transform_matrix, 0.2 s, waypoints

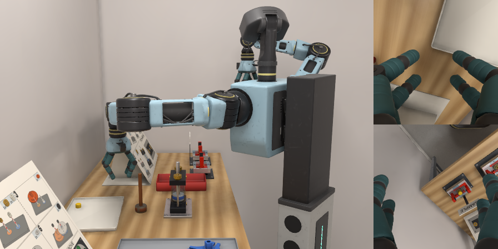R 331 -339 343, 0 0 -100, 0 100 0, 112, tips 19 -66 131, 19 66 131, -19 66 131, -19 -66 131. L 439 328 99, 0 -2 -100, 50 87 -1, 39, tips 18 28 131, 19 -28 131, -19 -28 131, -19 28 131. Base. Camera -569 1173 522, 63 -76 -19, -77 -64 -1
right matrix: -1.000 0.000 -0.002 0.331 0.000 1.000 0.002 -0.339 0.002 0.002 -1.000 0.343; gripper: 0.112; thumb: 0.019 -0.066 0.131; index: 0.019 0.066 0.131; middle: -0.019 0.066 0.131; ring: -0.019 -0.066 0.131
left matrix: -0.866 0.500 -0.002 0.439 0.500 0.866 -0.015 0.328 -0.006 -0.014 -1.000 0.099; gripper: 0.039; thumb: 0.018 0.028 0.131; index: 0.019 -0.028 0.131; middle: -0.019 -0.028 0.131; ring: -0.019 0.028 0.131
base: 0.000 0.000 0.000

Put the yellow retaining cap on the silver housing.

right matrix: -1.000 0.000 -0.001 0.331 0.000 1.000 0.001 -0.339 0.001 0.001 -1.000 0.343
left matrix: -0.992 -0.127 -0.001 0.474 -0.127 0.992 -0.004 0.460 0.002 -0.004 -1.000 0.058; ring: -0.019 0.027 0.131
base: 0.000 0.000 -0.001
